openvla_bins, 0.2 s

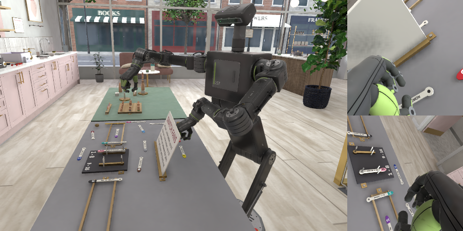R -234 -123 1273, -3 95 31, -64 22 -73, 8, tips 18 30 107, 18 63 108, 6 43 74, -10 41 66, -21 39 60. L 41 134 1216, -2 95 32, 99 -3 16, 8, tips 17 -31 106, 18 -63 108, 6 -44 74, -10 -40 66, -22 -39 60. Base. Camera 561, 2 -95 -32

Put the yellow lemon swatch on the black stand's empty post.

128 128 128 128 128 128 21 128 128 128 128 128 128 128 128 128 128 128 128 128 128 128 125 129 136 128 128 128 21 128 128 128 128 128 128 128 128 128 128 128 128 128 128 128 128 128 128
